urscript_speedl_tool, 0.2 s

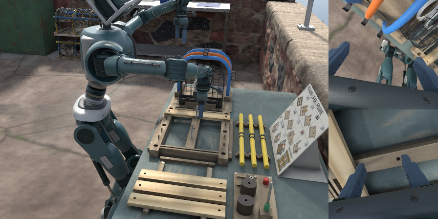R 194 720 1487, 0 100 1, -20 1 -98, 61. L 103 468 1953, 0 100 -1, 28 -1 -96, 110. Base. Camera 826, 1 43 90, 100 -2 0

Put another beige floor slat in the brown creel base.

speedl(in_tool([0.001, 0.233, -0.021, 0.00, 0.00, 0.00]), a=5) # right
rq_move(113) # right
speedl(in_tool([0.000, 0.000, 0.000, 0.00, 0.00, 0.00]), a=5) # left
rq_move(0) # left
set_base([0.000, 0.000, 0.00])
